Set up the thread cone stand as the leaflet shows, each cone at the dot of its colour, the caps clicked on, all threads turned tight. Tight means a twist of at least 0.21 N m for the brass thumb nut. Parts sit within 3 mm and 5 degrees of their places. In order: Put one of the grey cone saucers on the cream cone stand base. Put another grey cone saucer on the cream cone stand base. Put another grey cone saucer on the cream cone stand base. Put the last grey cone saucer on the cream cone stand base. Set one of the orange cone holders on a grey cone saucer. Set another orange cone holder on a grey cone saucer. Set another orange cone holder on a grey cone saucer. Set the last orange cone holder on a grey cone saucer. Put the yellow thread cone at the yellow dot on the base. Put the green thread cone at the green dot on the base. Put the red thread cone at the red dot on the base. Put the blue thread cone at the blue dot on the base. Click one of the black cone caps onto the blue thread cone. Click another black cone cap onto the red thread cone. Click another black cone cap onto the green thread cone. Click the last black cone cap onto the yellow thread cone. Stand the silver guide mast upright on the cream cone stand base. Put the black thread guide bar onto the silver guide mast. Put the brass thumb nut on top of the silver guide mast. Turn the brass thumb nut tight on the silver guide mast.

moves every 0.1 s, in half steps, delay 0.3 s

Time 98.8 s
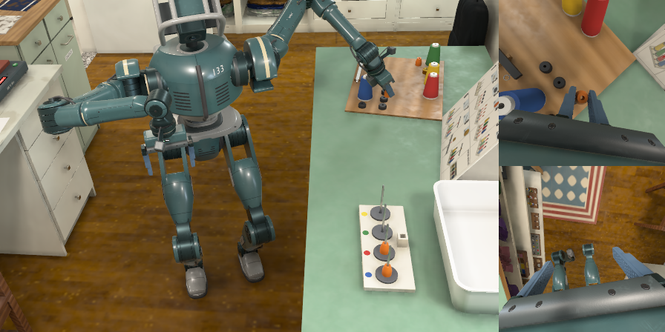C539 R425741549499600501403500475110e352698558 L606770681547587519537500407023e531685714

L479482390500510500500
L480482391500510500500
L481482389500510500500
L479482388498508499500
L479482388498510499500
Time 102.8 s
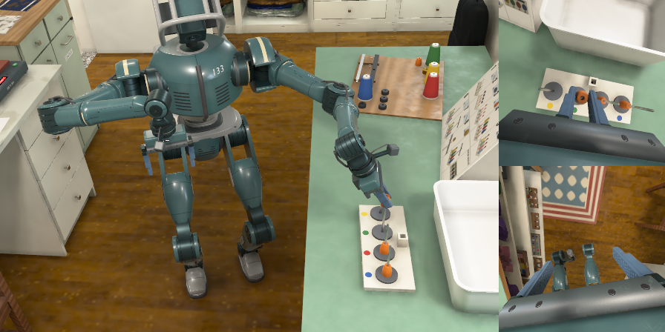C539 R425741549500600501403500475110e352698558 L575757523550586496492500400023e547722599

L500584500499502502500
L500576500
L499560502
L500538500
L500518500
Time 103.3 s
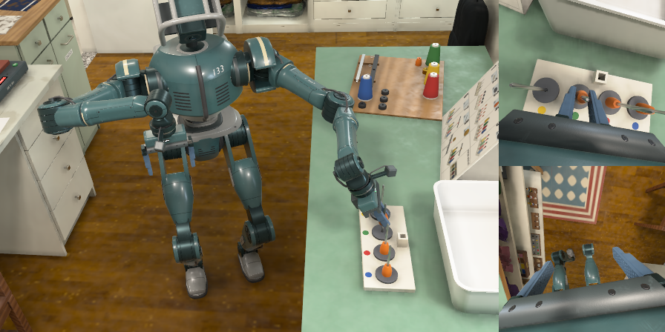C539 R425741549500600501403500475110e352698558 L575776523550587495491500400023e548730600

hold
hold
L500502500
hold
hold
hold
L500500500
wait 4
L500500500500500500518
hold
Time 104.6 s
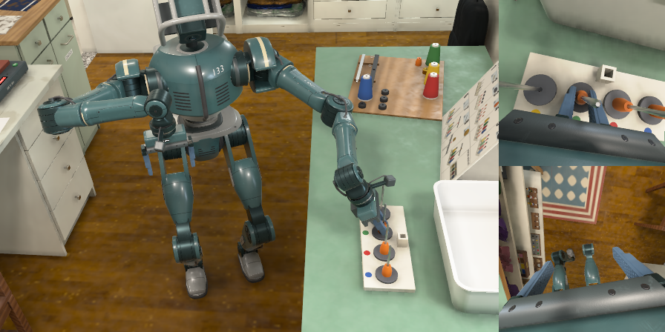C539 R425741549500600501403500475110e352698558 L576782523550587495491500400023e547733600

hold
hold
L496492501
L485474501
L480446501
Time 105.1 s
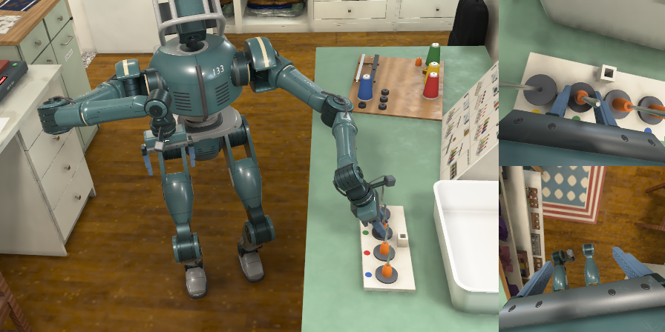C539 R425741549500600501403500475110e352698558 L576782523550587495491500400041e547733600

L487414502
L498396506
L505392515503500499500
L512406536501500498500
L522434568499500496500
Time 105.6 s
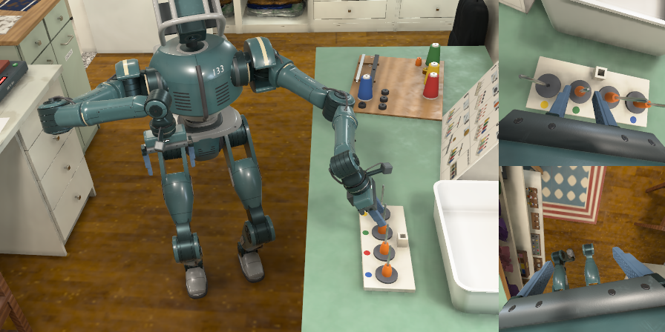C539 R425741549500600501403500475110e352698558 L572768523550587495491499400041e548729600

L532464593
L536490605501498496500
L537504607501498496500
L535510607501500496500
L537510609499500496500
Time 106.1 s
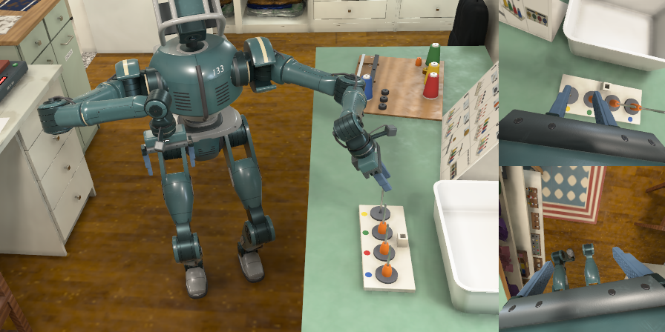C539 R425741549500600501403500475110e352698558 L578750539552585495491499400041e557722611

L535508607499500496500
L537508607501500496500
L536508605501500496500
L536508605499498496500
L537506607499498496500
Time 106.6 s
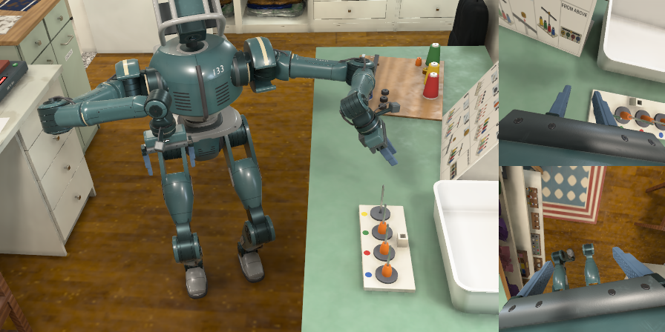C539 R425741549500600501403500475110e352698558 L587751567556582494491499400041e569723639

L537506607501500496500
L535506607501500496500
L535506607499500496500
L535506607499498496500e458474608
L537506607499498496500e450476601
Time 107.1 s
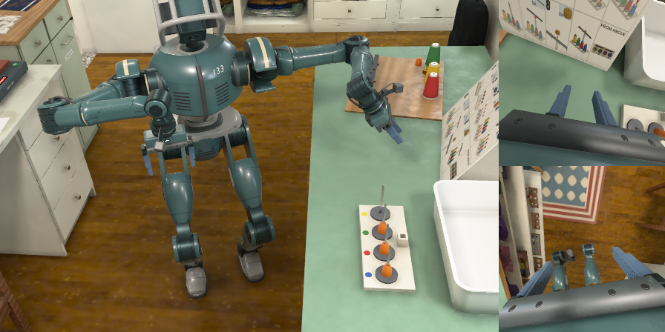C539 R425741549500600501403500475110e352698558 L597753595560580494491500400041e570719669

L537506603499500496500e444480595
L535506607499500496500e437482590
L534506606499500496500
L536506605499500496500
L536506605499500496500
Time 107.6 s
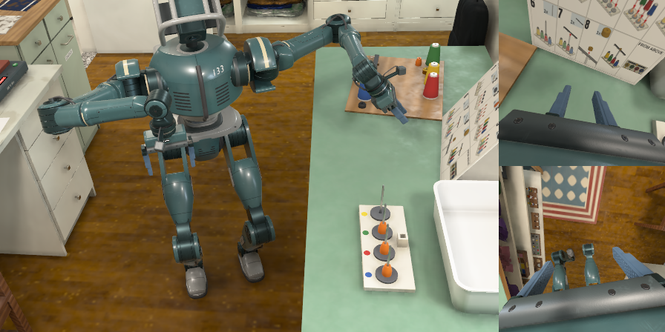C539 R425741549500600501403500475110e352698558 L606754623564577494491500400041e558711697

L538506606499500496500
L537506607499500496500e436500547
L536506605499498496500e440506542
L536504605499498496500
L536504605500500494500
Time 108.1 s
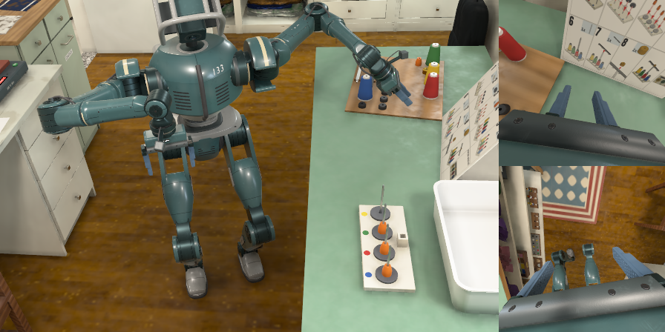C539 R425741549500600501403500475110e352698558 L616756651567574494491500400041e540708716

L537506607500500494500
L531506595499500496500
L522504563499500497500e484476503
L513504541e498420482
L510504536501498498500e509386463
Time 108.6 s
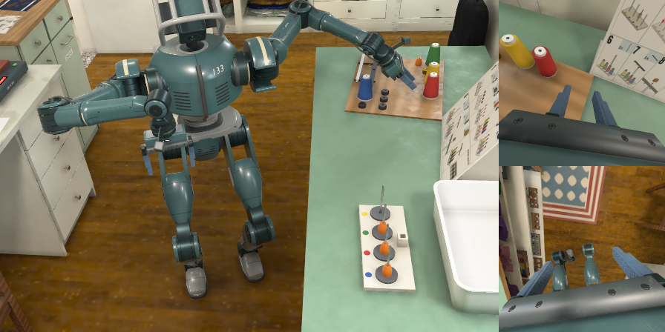C539 R425741549500600501403500475110e352698558 L625757679570571494492500400041e526709724

L510502536e511412466
L511502534e505456481
L513502539499500497500e500486494
L523504566499500496500e496508505
L532504593499500496500e494534517
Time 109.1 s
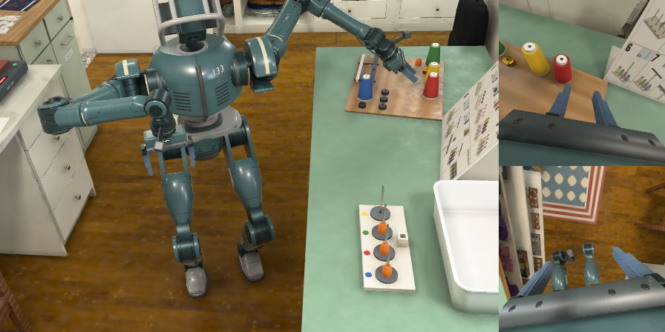C539 R425741549500600501403500475110e352698558 L629758690572569494492500400041e526691720

L538504606499500496500
L538504606500500494500
L539502604500502494500
L536504599502502494500
L529506579501500496500
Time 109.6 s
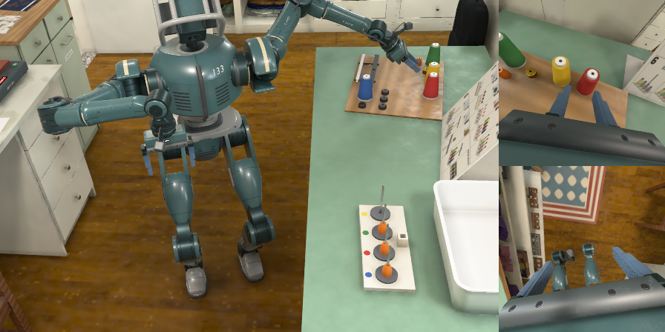C539 R425741549500600501403500475110e352698558 L636759712574567494492499400041e525697722

L519506554501500496500
L509500527
hold
hold
L500500500
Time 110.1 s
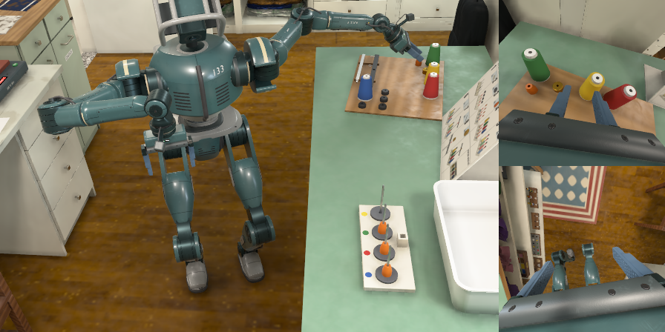C539 R425741549500600501403500475110e352698558 L643760732576564493492499400041e527716725

B499501500
B491505500
B478512500
B464520499
B455526499
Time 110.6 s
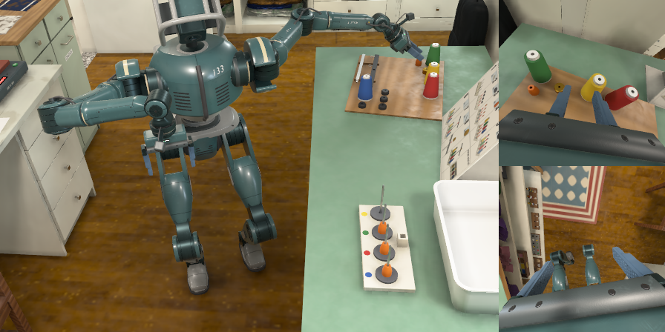C539 R425741549500600501403500475110e352698558 L643760733577564494492500400041e527716725

B453527499
B458524499
B468518499
B482510500
hold
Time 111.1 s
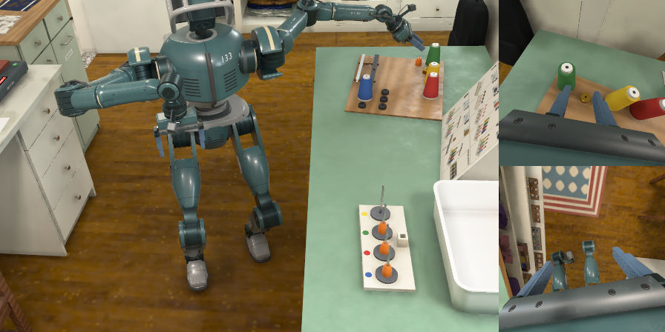C539 R431741572499600501403500475110e357698578 L649760755577564493491500400041e533716745

hold
hold
hold
hold
hold
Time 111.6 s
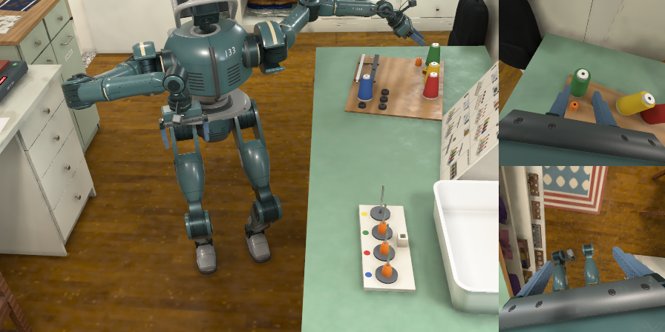C539 R433741579500600501403500475110e360698589 L651760761577564493491500400041e536717754

L500510500
L501526503
L501548504
L500560506500498500500
L501554504
L501542504
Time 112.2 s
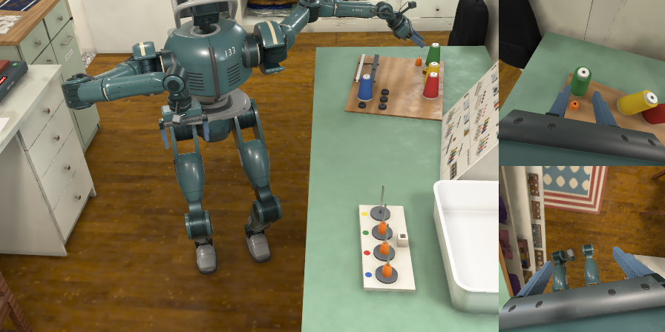C539 R433741579500600501403500475110e360698588 L651763762577564493491500400041e536718754

L499540502
L500546500
L501548498
L500542500
L500526500
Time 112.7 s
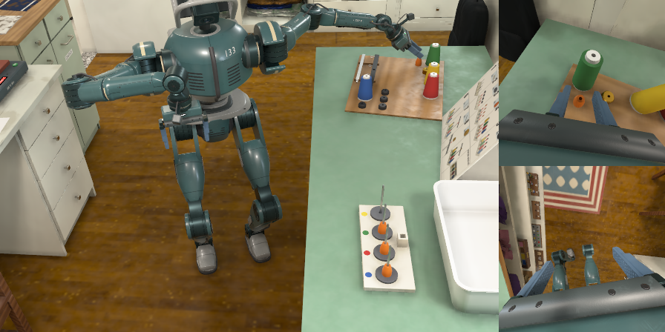C539 R433741579500600501403500475110e360698588 L651776763577564494492500400041e537725753

hold
hold
hold
L500500500500500500460
hold
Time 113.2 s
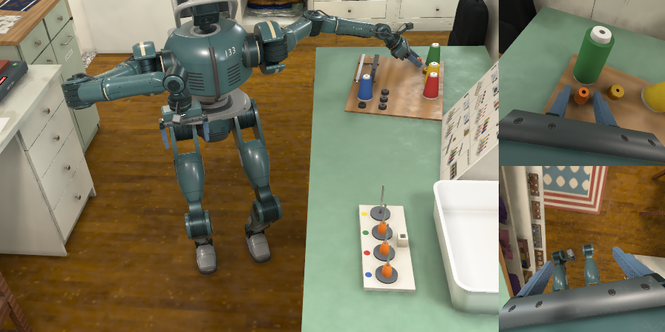C539 R433741579500600501403500475110e360698588 L651785763576564494492500400041e538731752

hold
hold
hold
hold
L498492493
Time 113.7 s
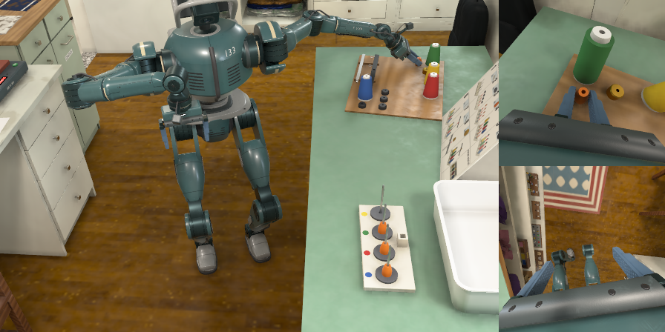C539 R433741579500600501403500475110e360698588 L651785763576564494492500400025e538731752

L492480480
L483474453
Re500500500 L471478423e490408509
L468486414e507390494
L472492430499500502500e520400480
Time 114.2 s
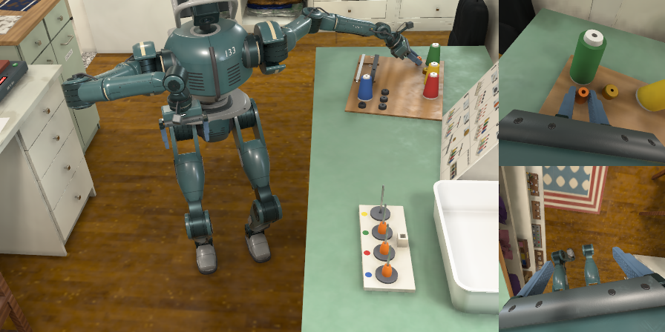C539 R433741579500600501403500475110e360698588 L650782760577564494493500400024e537728753

L476498442e516432480
L481496446e496480499
L480492437e474524518
L475486418e465548526
L470484402e471556521
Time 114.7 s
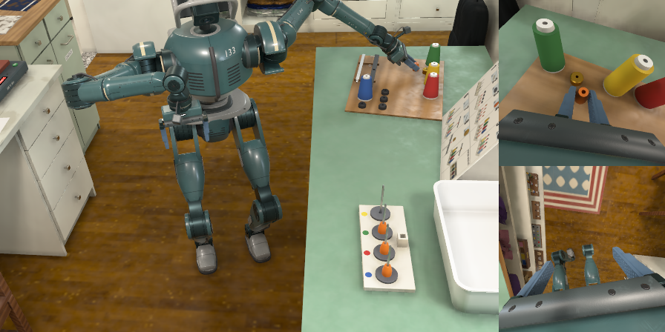C539 R433741579500600501403500475110e360698588 L644779741576564494492501400024e539704751

L468480397
L465480393
L465482393
L466484394
L465484393
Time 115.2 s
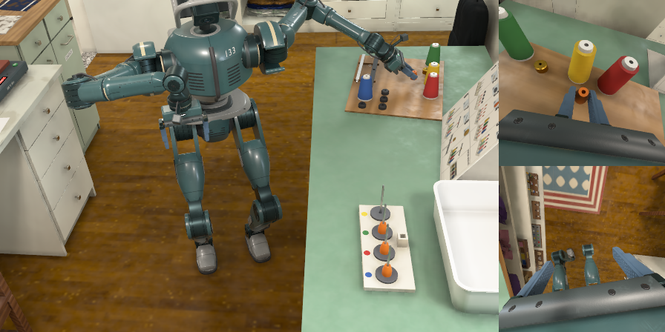C539 R433741579500600501403500475110e360698588 L636775718577564495493500400024e533715756

L464484395
L466484396
L466486396500502500500
L465486393
L464484395
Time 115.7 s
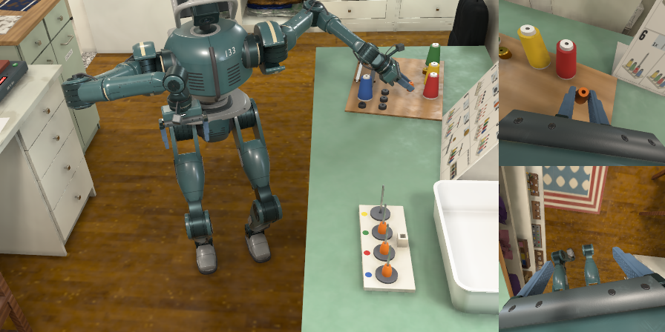C539 R433741579500600501403500475110e360698588 L627770690576564494493500400024e539721752

L466484394
L466484396
L465484393
L466484396
L466484394
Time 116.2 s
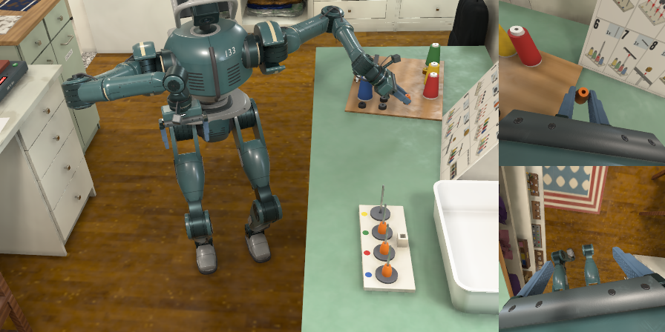C539 R433741579500600501403500475110e360698588 L618766662576564494492500400024e556722740

L465484393
L464484395501500498500
L466484396
L466484396
Re500500500 L465484393e516484380
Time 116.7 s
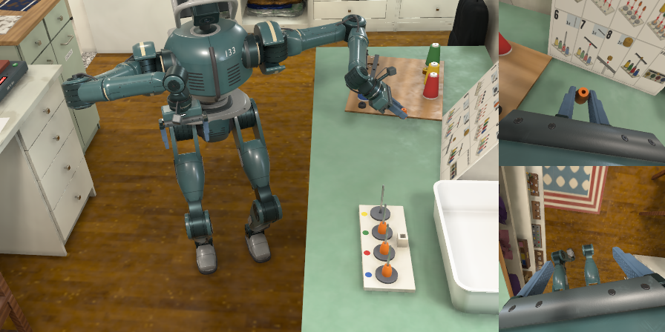C539 R433741579500600501403500475110e360698588 L609762634576564494492500400024e573721714

L465484393e507480383
L466482394e496478383
L464486395
L465484393
L465484393
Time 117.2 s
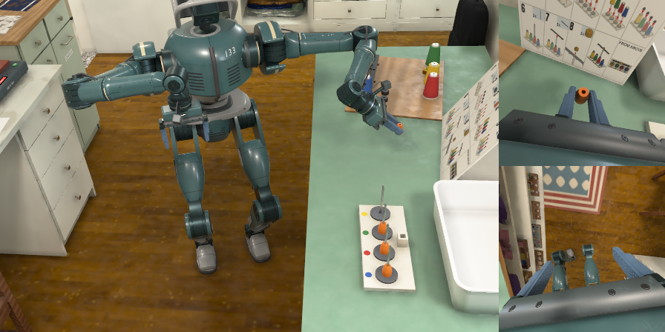C539 R433741579500600501403500475110e360698588 L599758606576564494492500400024e579717684

L465484393
L465484393
L465482393e447484402
L464482395499502497500
L465482393
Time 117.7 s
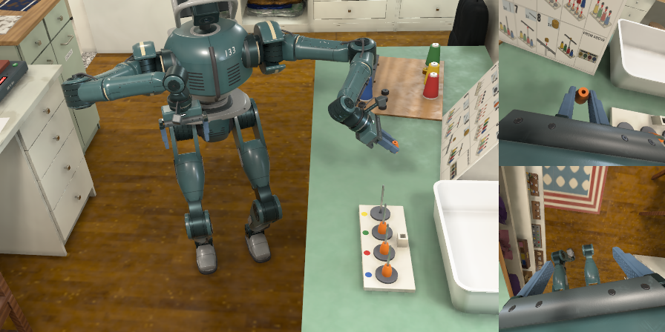C539 R433741579499600501403500475110e360698588 L590754578576565494492500400024e573714654

L466484394
L469486404
L476496427
L486506457
hold
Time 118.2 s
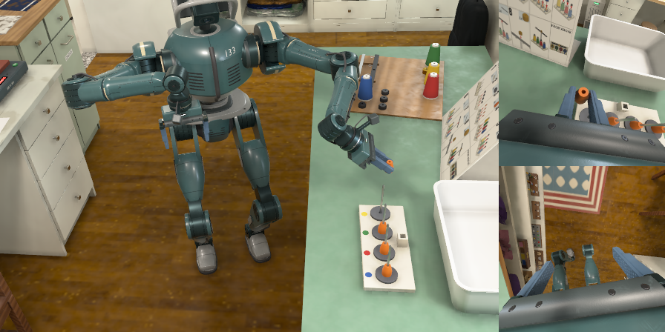C539 R433741579499600501403500475110e360698588 L581750550576564494492500400024e555712629

L501502496
hold
hold
hold
hold
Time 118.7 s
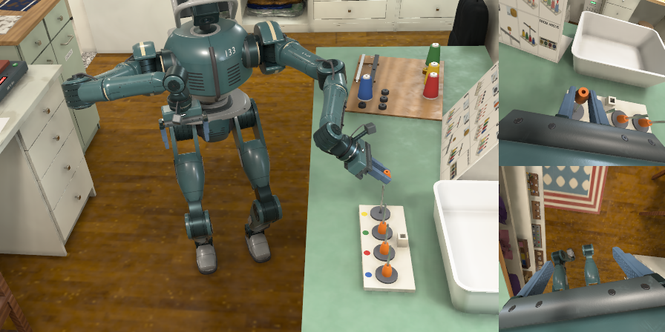C539 R433741579500600501403500475110e360698588 L578751542576564493491500400024e545713620

L501500498
hold
L501500498
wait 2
L496504499
L492510499
L490512498
L492512499
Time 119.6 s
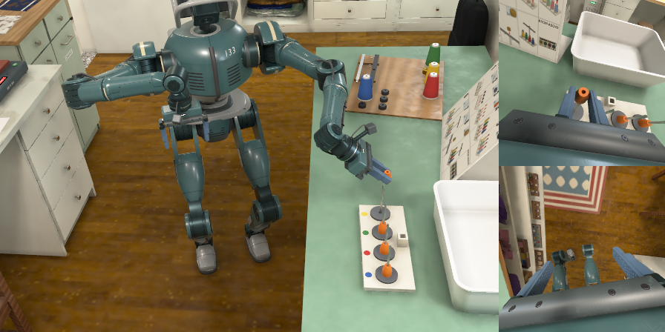C539 R433741579500600501403500475110e360698588 L578751542576564493491500400024e544713620

L496514501
L497518501
L500528500
L500542500
L500562500
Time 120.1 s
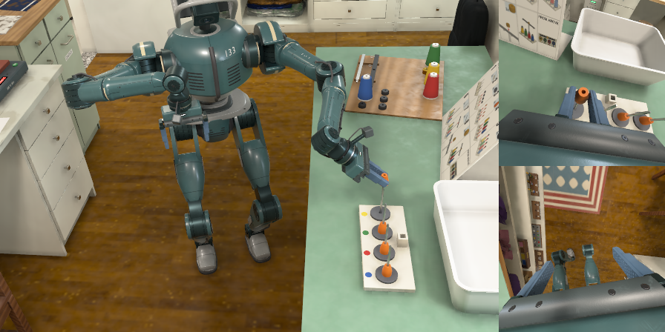C539 R433741579500600501403500475110e360698588 L576754542577564493491500400024e544715620

L500576500
L498584499
L498580499
L500564500
L500546500
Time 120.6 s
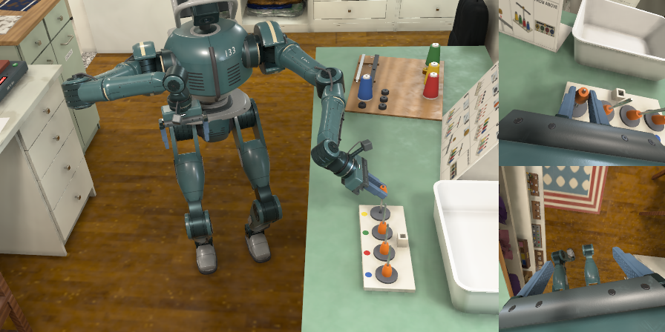C539 R433741579500600501403500475110e360698588 L577767542577564494492500400024e543721619

L500522500
hold
L500500500
hold
L500500500500500500538
